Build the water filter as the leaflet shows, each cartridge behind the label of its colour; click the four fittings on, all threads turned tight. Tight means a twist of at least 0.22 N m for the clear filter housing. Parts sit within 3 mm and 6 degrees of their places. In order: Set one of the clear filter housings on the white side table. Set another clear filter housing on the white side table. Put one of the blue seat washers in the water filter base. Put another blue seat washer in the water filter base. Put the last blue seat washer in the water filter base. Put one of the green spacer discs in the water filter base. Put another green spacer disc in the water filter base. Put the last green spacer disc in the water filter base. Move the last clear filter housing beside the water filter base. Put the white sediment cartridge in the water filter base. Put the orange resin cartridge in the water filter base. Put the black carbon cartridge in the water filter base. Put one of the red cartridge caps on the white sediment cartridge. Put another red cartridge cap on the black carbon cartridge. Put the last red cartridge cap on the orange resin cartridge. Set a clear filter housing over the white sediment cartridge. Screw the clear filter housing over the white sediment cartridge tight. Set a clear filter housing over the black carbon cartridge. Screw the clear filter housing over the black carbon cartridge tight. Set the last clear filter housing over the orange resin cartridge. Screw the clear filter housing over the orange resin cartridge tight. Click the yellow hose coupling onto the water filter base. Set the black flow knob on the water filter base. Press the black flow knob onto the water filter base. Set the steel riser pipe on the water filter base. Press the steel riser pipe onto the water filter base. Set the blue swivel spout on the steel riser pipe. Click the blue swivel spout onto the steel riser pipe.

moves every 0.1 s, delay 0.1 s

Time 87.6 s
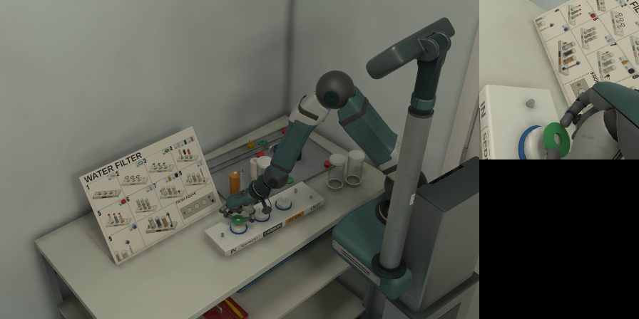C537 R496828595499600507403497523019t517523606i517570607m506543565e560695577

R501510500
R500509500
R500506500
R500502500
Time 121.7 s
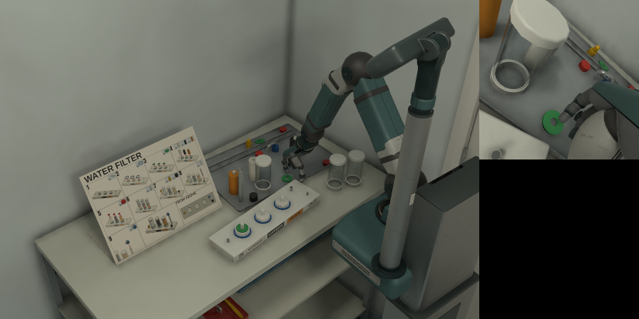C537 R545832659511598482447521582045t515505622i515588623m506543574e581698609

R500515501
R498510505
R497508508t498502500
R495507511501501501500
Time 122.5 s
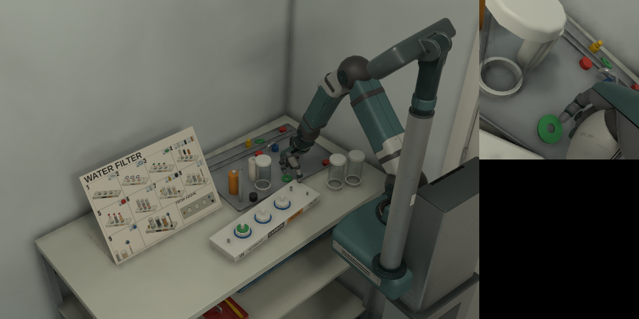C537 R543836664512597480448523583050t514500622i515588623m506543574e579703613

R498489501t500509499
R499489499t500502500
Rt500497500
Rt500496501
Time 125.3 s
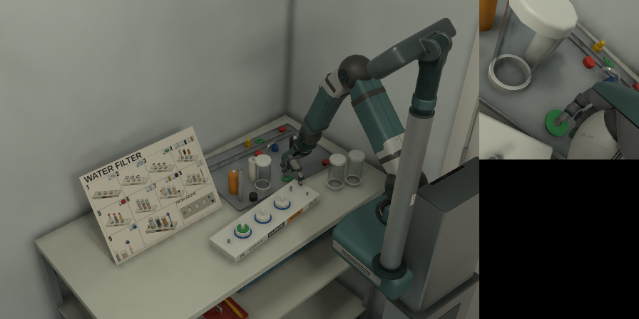C537 R543836661512597481448523582051t515499622i515588623m506543574e579702612

R492504510t498509500
R492502508t499510499
R495495505t500510499
R498489501t501509498
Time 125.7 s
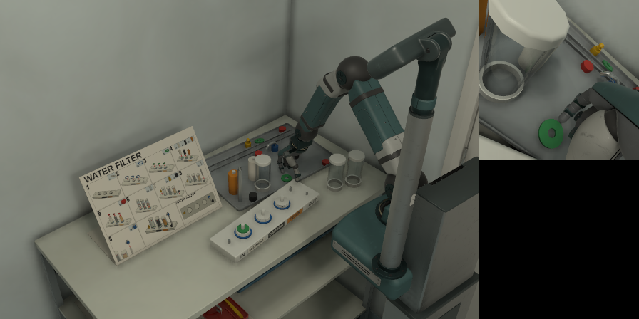C537 R541835665512597481448523582046t512504622i515588623m506543574e578704613

R500489499t500502499
Rt500497500
Rt500495501
Rt501496501
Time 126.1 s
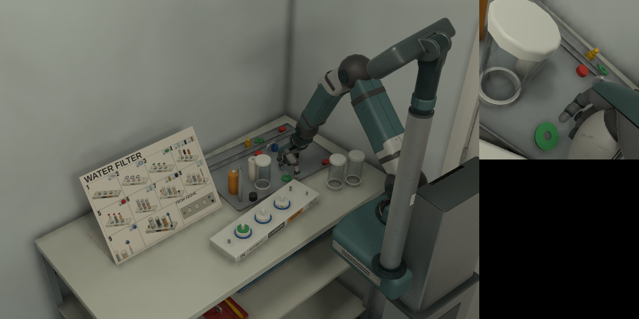C537 R541832665511598482447521582043t513508621i515588623m506543574e579701611

R500498500
R501491499t501499500
R502483498t501500500
R506478492t501500500
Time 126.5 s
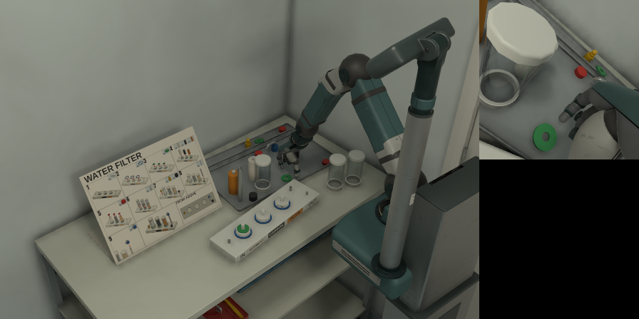C537 R541830664511598483447521582046t514505622i515588623m506543574e580700611

R510478487t501500500
R510491488
R507506492
R503509497
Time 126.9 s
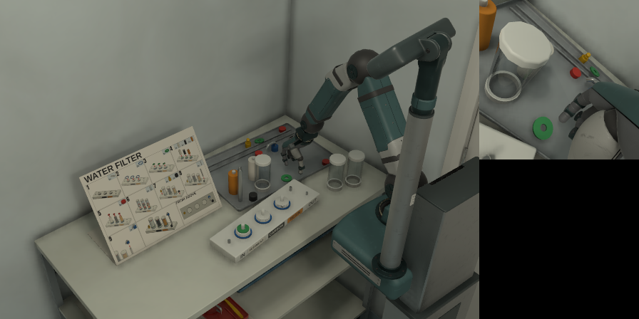C537 R544824660511598483447520583046t515505622i515588623m506543574e584694605

R501504499
hold
hold
R500509500
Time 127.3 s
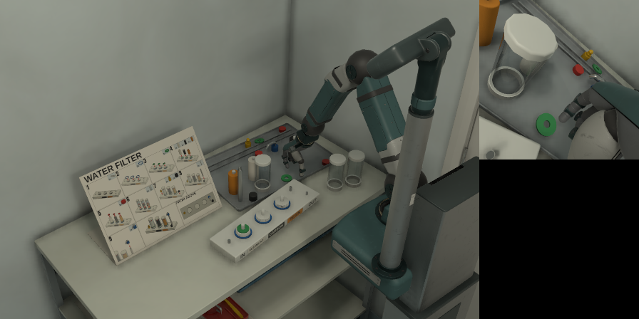C537 R545826659511598483447521582046t515505622i515588623m506543574e583695606

R500518500
R500520500
R500518500
R500516499
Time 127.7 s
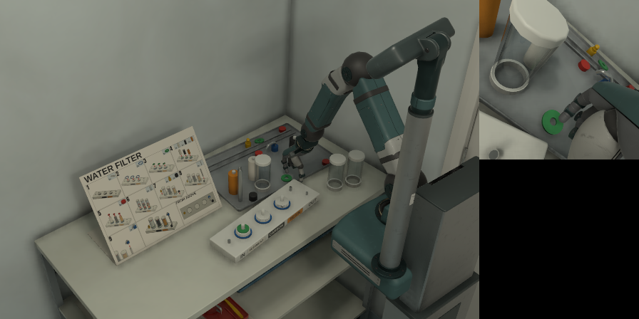C537 R545832659511598482447521582046t515505622i515588623m506543574e581698609

R499515501
R498510505
R497508508t498502500
R495507511t497504500
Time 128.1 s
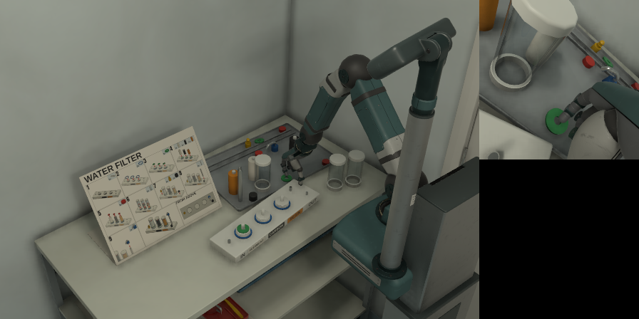C537 R544836660512598481448522582050t516500622i515588623m506543574e580701612

R494506512502500501500t496507500
R494504512t497509499
R495502510t498510499
R496495506t500510499
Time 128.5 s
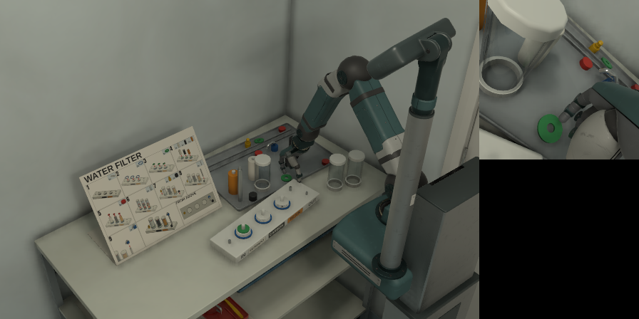C537 R542836665513597481448523582049t513501622i515588623m506543574e579703614

R499489501t500509499
R500490499t500502500
R500495499t500497500
Rt500495501
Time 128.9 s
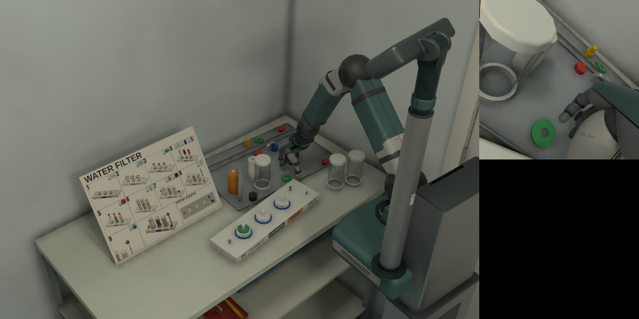C537 R542833666512598483448521583041t513510622i515588623m506543574e580702612

Rt501496500
R500498500
R501490499t501499500
R501482498t501500500
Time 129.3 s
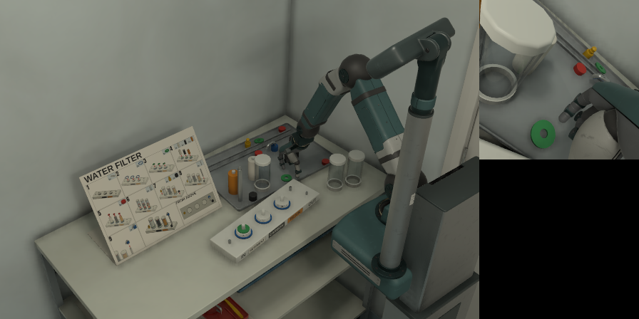C537 R542832666511598483447521583045t514505622i515588623m506543574e580701612

R504477491
R507478484
R506491485
R504506490
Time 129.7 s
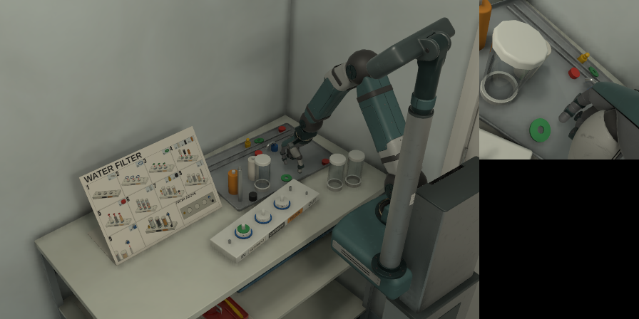C537 R544823661511598483447520583046t515505622i515588623m506543574e584695606

R501509496
hold
hold
hold
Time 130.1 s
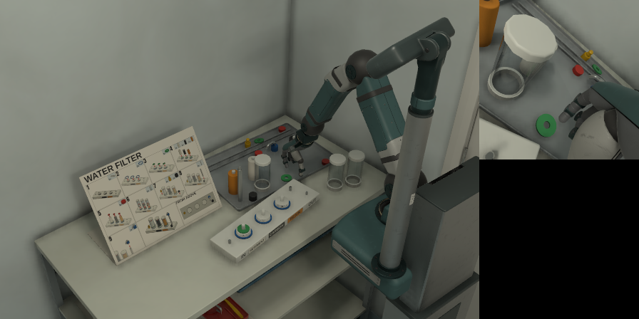C537 R544826660511598483447521582046t515505622i515588623m506543574e583695606

R500508500
R501514500
R501516500
R500514500
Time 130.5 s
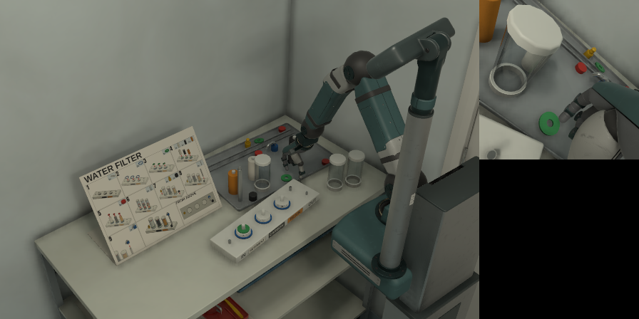C537 R544829660511598483447521582046t515505622i515588623m506543574e582696607

R500513500500500500500
R500513500
R500512500
R500511501
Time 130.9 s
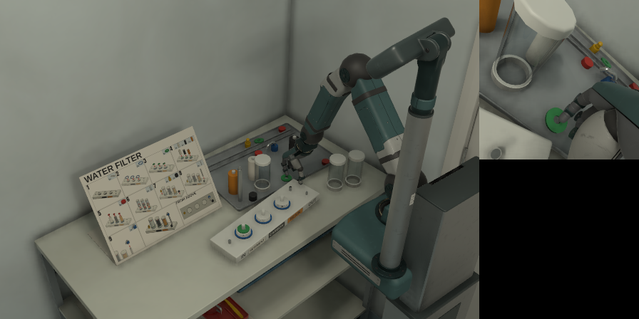C537 R544835660511598482447521582046t515505622i515588623m506543574e580700611

R497509503t499501500
R494508507t498502500
R492507510
R491506510t498507500
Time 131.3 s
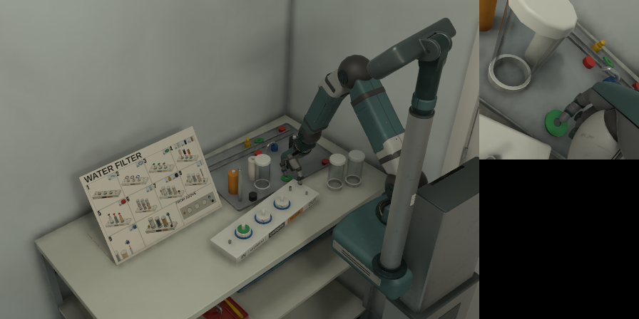C537 R543836662512597481448523582051t514499622i515588623m506543574e579702612

R491505509t498509500
R492502508t499510499
R495495505t500510499
R498489501t501509498
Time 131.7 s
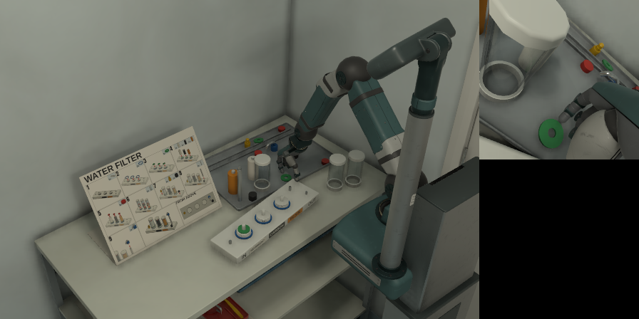C537 R540835665512597481448523582046t512504622i515588623m506543574e578704613

R500490499t500502500
Rt501497500
R500499500t500495501
Rt501496500
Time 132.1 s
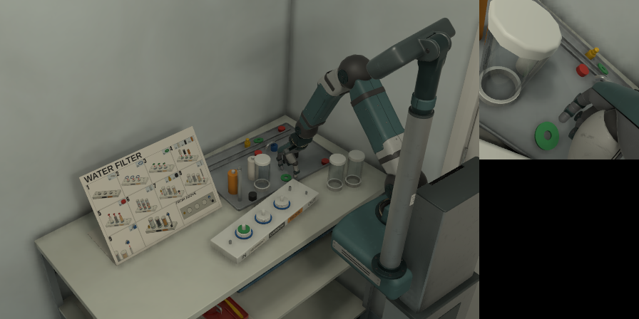C537 R540833665511598482447521582043t513508622i515588623m506543574e579702612

Rt501498500
Rt502499500
Rt506502501i500504500m500500502
Rt531518500i502512499m499503518
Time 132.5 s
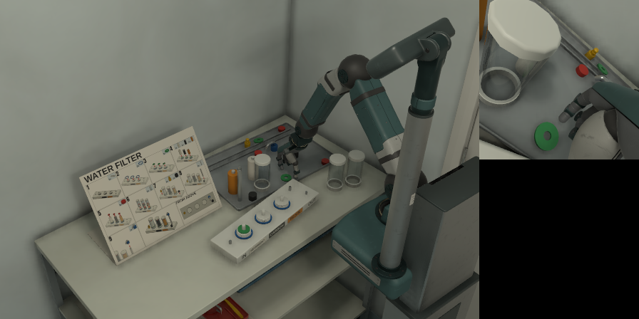C537 R540832665511598482447521582046t515505622i515588623m506543574e579702612

Rt552541490i506533491m498528545
Rt553562473i509546479m497579544
Rt526572459i508536481m499600515
Rt493564460i506519487m500584483
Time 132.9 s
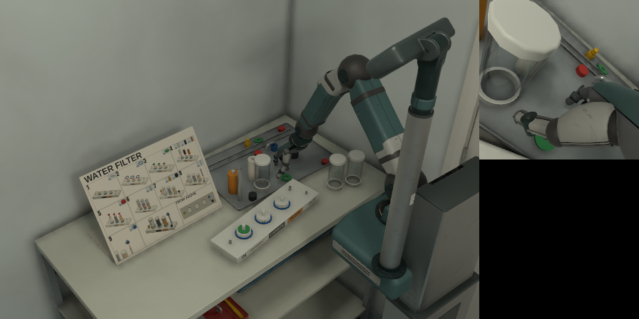C537 R540832665511598482447521582043t573550608i521628611m504590626e579702612

Rt480541474i504509492
Rt485517490i501502499m501512490
Rt493497504i494480516m500483512
Rt493480512i491446528m499428519
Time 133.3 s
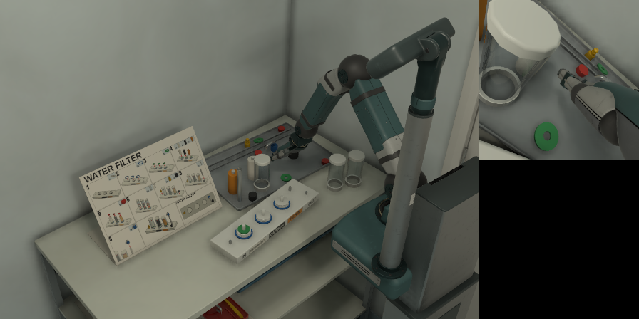C537 R540832665511598482447521582029t560602575i526640601m504652604e579702612

Rt484466513i492420522m501398487
Rt472456504i497429508m502416457
Rt472462495i500455497m503460453
Rt478474493i501482497
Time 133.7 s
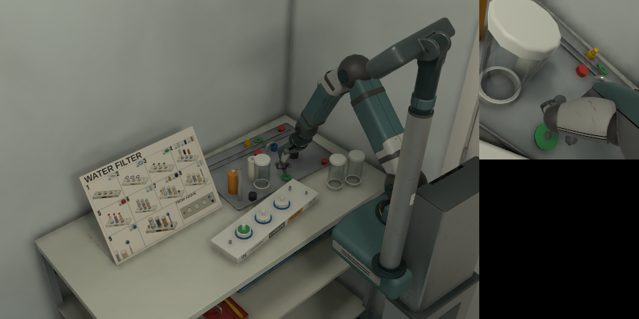C537 R540832665511598482447521582000t539565587i516559627m505546590e579702612

Rt488487495m501499492
Rt496496497i500497499m500500497
R500496500t497498498
R500488500501500501500i500499500
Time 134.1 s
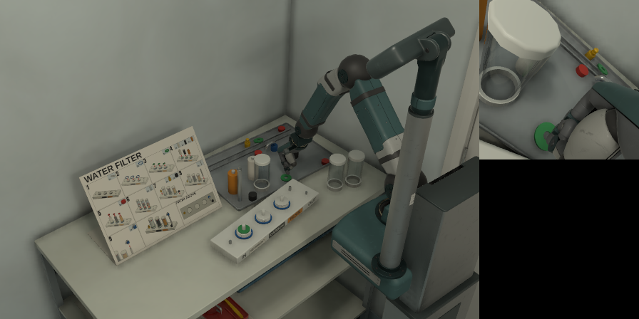C537 R540832665511598482447521582000t523545581i517548625m506544575e579702612

R500486502504500503500t499499499
R500491503508500505500t499500500
R500496505510500506500
R500499505511500507500
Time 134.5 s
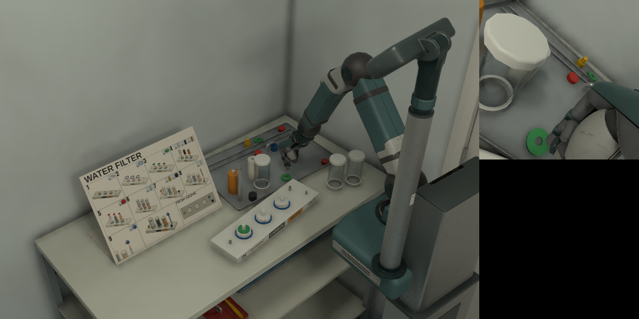C537 R540828666506599490446511584000t521544580i517548624m506544574e581699609

R500500503508500505500
R500500501504500503500
hold
hold
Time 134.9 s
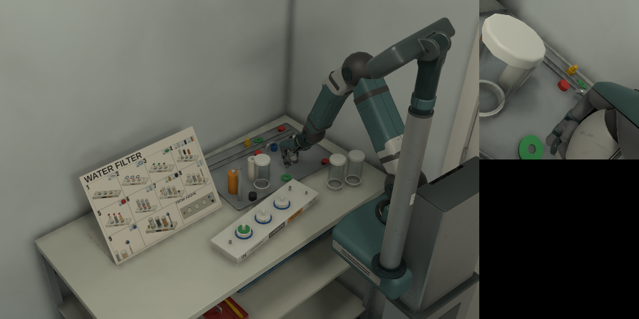C537 R540828668500600500446500584000t521544580i517548625m506544574e581698609

R499509501
R499518501
R499520501
R500518500
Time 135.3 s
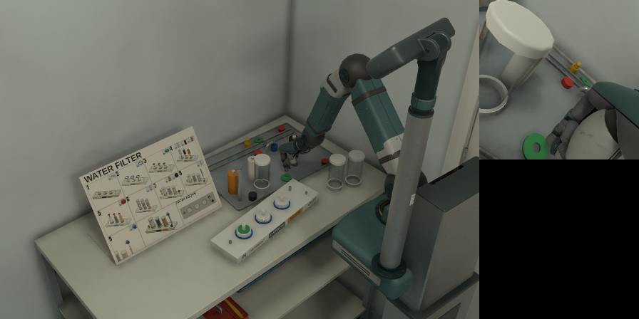C537 R539833668500600500446500584000t521544580i517548625m506544574e580701611

R501516500
R500514501
R499509505500501500500
R499503509
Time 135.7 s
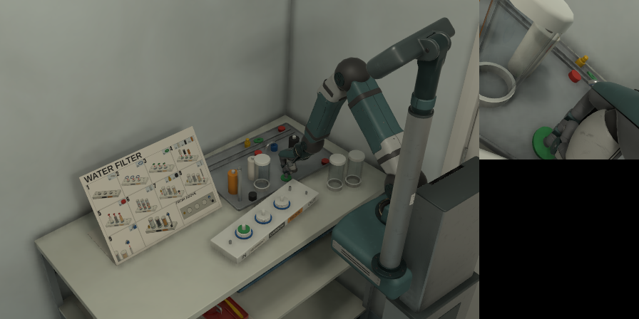C537 R539839669500600500446500584000t521544580i517548625m506544574e578706615

R499500511500501500500
R499500512500501500500
R499500512500501500500
R499499512500501500500
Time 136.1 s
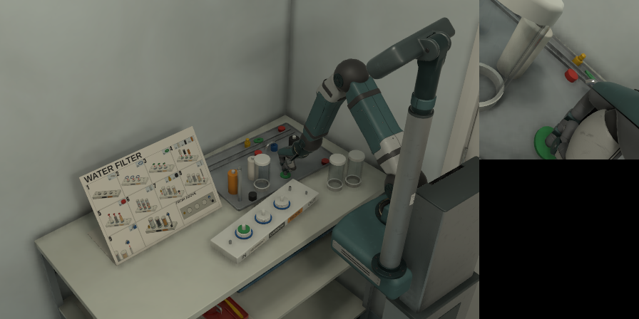C537 R539839673500600500448500585000t521544580i517548624m506544574e578708617

R499498510
R499495508
R500490504
R500485501
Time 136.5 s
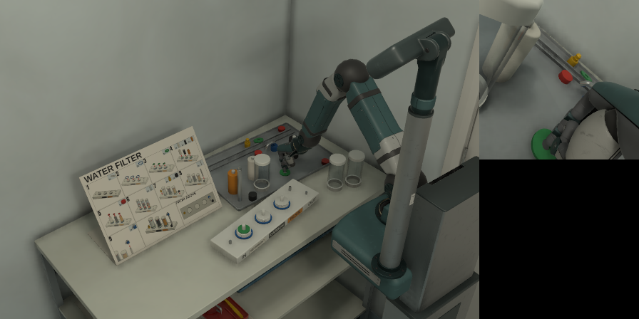C537 R538838677500600500449500586000t521544580i517548624m506544574e578708618

R500489499
hold
hold
hold
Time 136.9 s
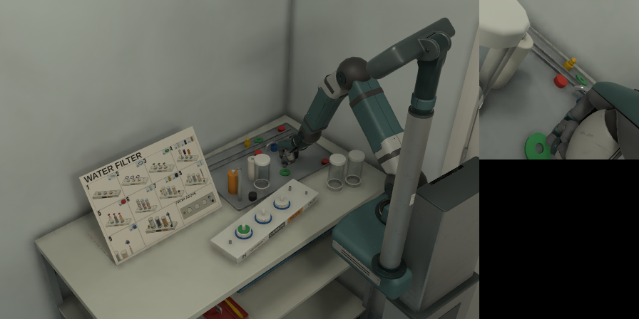C537 R538834677500600500448500586000t521544580i517548624m506544574e579706616

R499490503
R497480507
R491476519500501500500
R485479532
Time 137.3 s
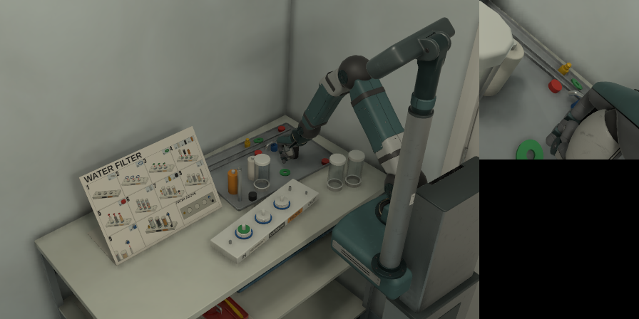C537 R537829679500600500449500586000t521544580i517548624m506544574e580704614

R480485541500501500500
R479492544
R478495545
R478496546
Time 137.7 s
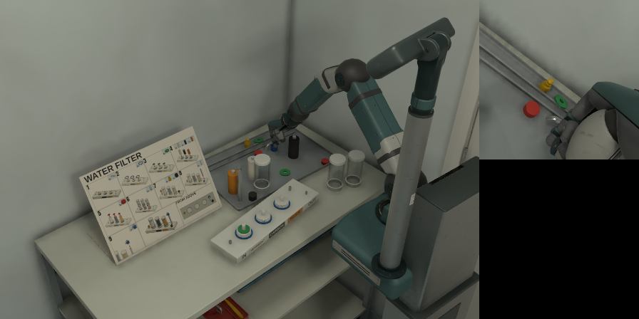C537 R529823697500600500450501586000t521544580i517548624m506544574e579708618

R478497546501501501500
R479499545
R480505543
R481511540500501500500
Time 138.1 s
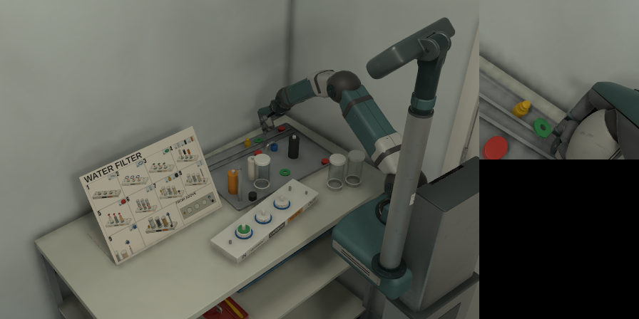C537 R519822716500600500450500587000t521544580i517548624m506544574e575722626

R487518528
R494521514
R498514505
hold
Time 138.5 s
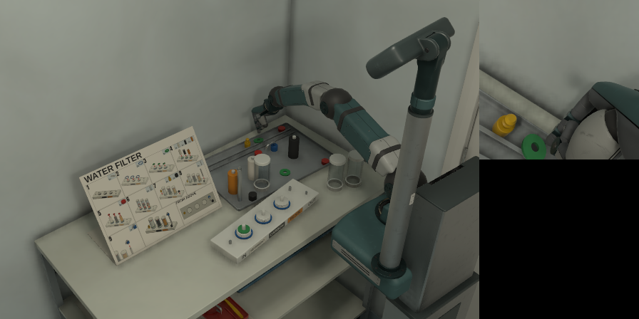C537 R515830726501600499451501587000t521544580i517548624m506544574e572740632

hold
hold
R500506499501500500500
R500512499
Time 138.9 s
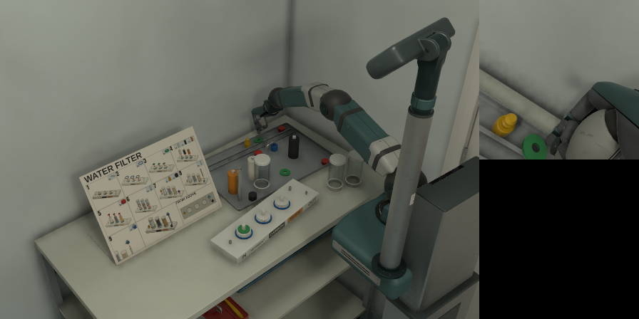C537 R515830726500600500451500587000t521544580i517548624m506544574e572742632

R500514499
R500512500
R500511500
R501510499500500500500
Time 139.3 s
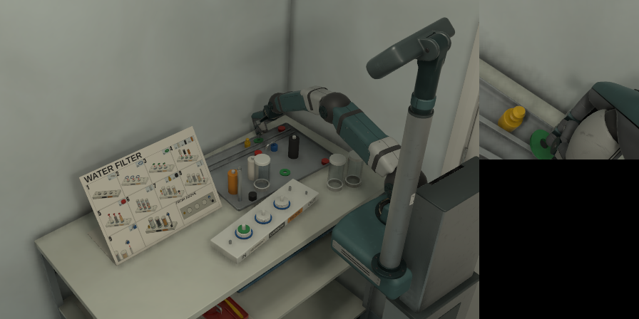C537 R515836726500600500451500587000t521544580i517548624m506544574e571745633

R502506498
R503501497
R504499495
R504498495
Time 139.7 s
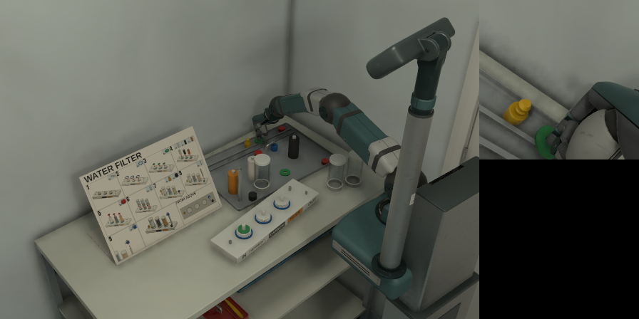C537 R516838725500600500451500587000t521544580i517548625m506544574e572745633

R504498495
R504498495
R504500495
R505500495
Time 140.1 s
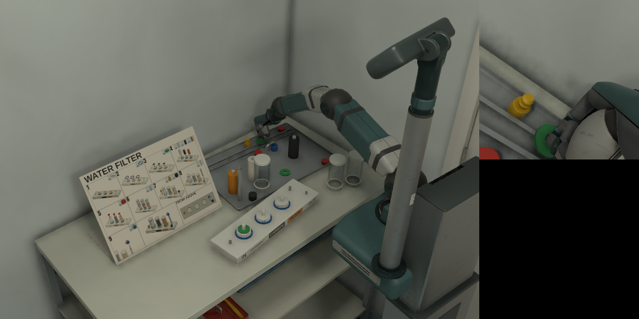C537 R517837722500600500451500587000t521544580i517548625m506544574e572741632

R507500497500501500500
R509500499
R510500503500502500500
R512500507500502500500
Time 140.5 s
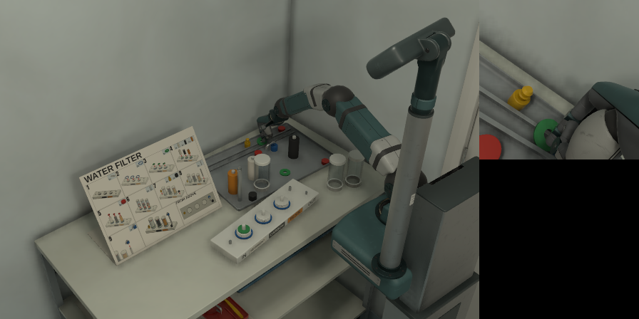C537 R520837722500600501452500588000t521544580i517548624m506544574e573738632

R513500510500503500500
R513500510
R509500506
R504500502500501500500
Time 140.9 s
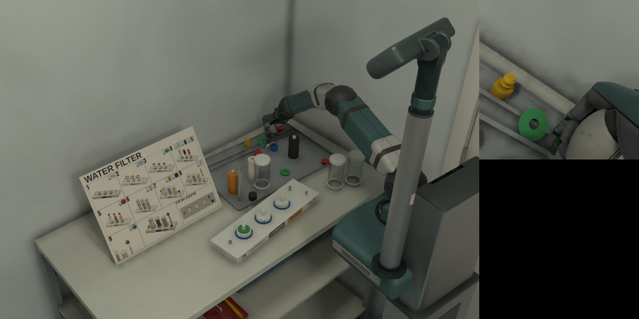C537 R525837725500600500455500589000t521544580i517548624m506544574e575739633

hold
hold
R497494500500499500500
R493489500
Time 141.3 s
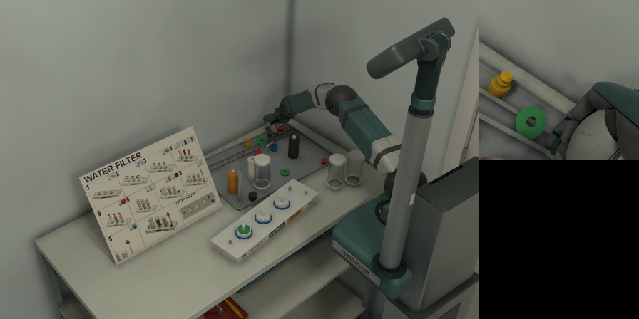C537 R526837725500600500456500590000t521544580i517548624m506544574e576739634

R487491500500498500500
R483498500500498500500
R487504500500498500500
R495506500
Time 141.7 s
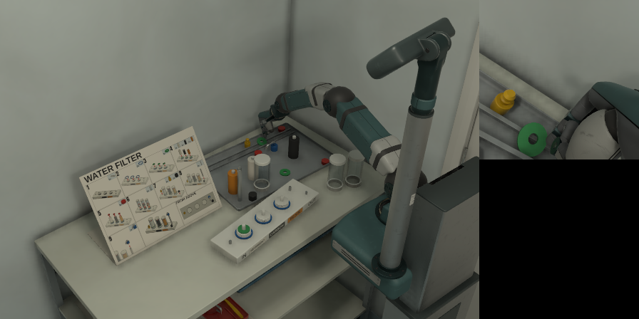C537 R520835725500600500453500588000t521544580i517548624m506544574e574739633

R499505500
R500505500
R500504499
R501502498
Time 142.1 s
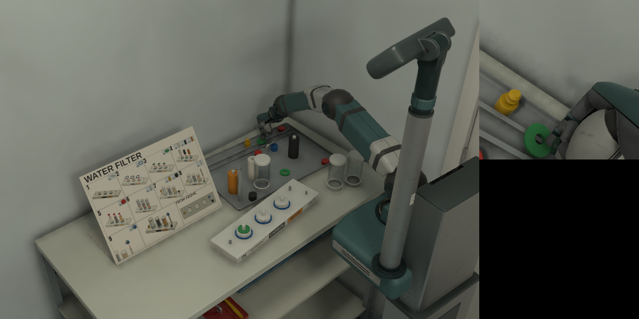C537 R520837726500600501453499588000t521544580i517548624m506544574e573742633

R503502496
R505502495
R507502497500501500500
R509502499
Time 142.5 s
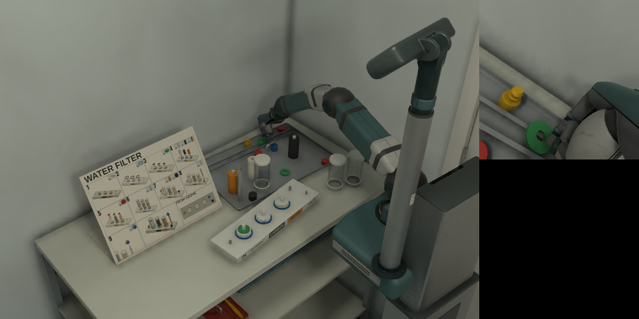C537 R521837724500600501453499588000t521544580i517547624m506544574e574739633

R511501503499502500500
R512500507499502500500
R514500510500502500500
R516500511500503500500
